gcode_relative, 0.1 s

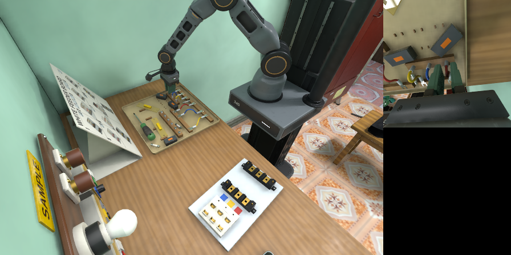R 362 -338 845, 0 0 -100, -2 -100 0, 16. Base. Camera 796 447 1484, -41 -56 -72, -81 58 0

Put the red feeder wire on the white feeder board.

G91 G1 X0.0 Y0.0 Z0.0 A0.0 B0.0 C0.0 S13.9
